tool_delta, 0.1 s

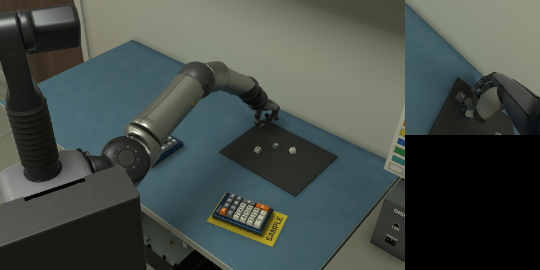R 209 961 1269, 1 100 0, 83 -1 56, 9, tips 15 24 91, 15 54 92, 6 37 62, -8 34 55. Base. Camera 1787, 1 62 78, 100 -1 0

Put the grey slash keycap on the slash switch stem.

R502499503500500500501t500499501i500500500m500500500r500500500 B500500500
